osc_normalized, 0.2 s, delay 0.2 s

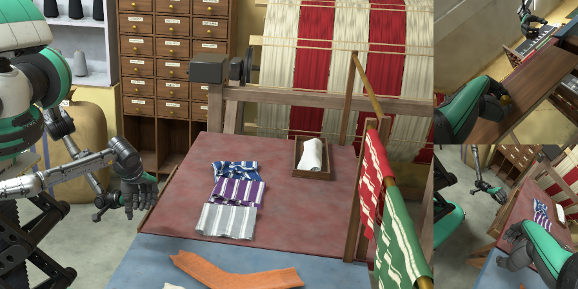R 462 -96 877, 0 -8 -100, 1 100 -8, 40, tips 15 19 125, 21 74 125, 4 74 125, -12 75 122, -28 77 109. L 417 216 712, 96 -14 -24, -20 24 -95, 6, tips 15 -37 123, 21 -60 125, 4 -55 124, -13 -54 121, -28 -55 110. Base. Camera 845 -1105 1513, -15 91 -39, 98 18 3

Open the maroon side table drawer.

[0.000, 0.000, 0.000, 0.000, 0.000, 0.000, 0.17, 0.000, 0.000, 0.000, 0.000, 0.000, 0.000, 0.000, 0.000, 0.000, 0.000, 0.000, 0.000, 0.000, 0.000, 0.000, -0.112, -0.002, 0.003, 0.000, 0.000, 0.000, 1.00, 0.000, 0.013, 0.006, 0.003, -0.008, 0.005, -0.003, -0.007, 0.010, 0.000, 0.000, 0.000, 0.000, 0.000, 0.000, 0.000, 0.000, 0.000]
